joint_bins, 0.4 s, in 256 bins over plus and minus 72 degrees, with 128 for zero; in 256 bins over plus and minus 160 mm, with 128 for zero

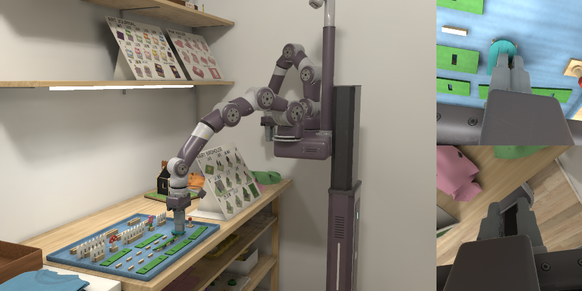R joints 25 -3 38 118 0 28 4, 299 -298 251, -1 0 -100, -48 -88 0, 21. L joints 57 67 31 41 0 42 -56, 339 608 30, 0 -1 -100, 2 -100 1, 5. Torso joints 805. Base. Camera -447 1951 550, 42 -90 -14, -91 -42 -1

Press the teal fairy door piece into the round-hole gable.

128 128 128 128 128 128 128 56 128 123 130 131 127 127 130 19 128 128 128 128
